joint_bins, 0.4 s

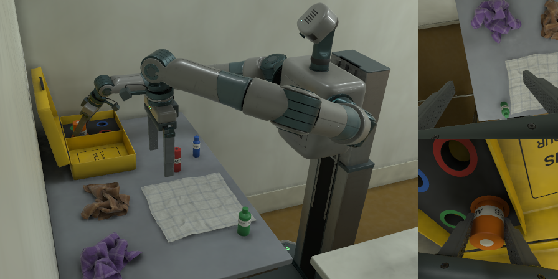R joints 65 49 -57 61 -131 70 -138, 803 -608 67, 43 -27 -86, 54 84 0, 53. L joints 120 29 -105 74 -65 98 -136, 678 211 385, 0 0 -100, 0 -100 0, 128. Torso joints 684. Base. Camera 973 1223 1045, -34 -80 -49, -93 37 4

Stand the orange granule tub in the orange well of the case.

128 128 128 127 128 128 127 95 128 128 128 128 128 128 128 255 128 128 128 128
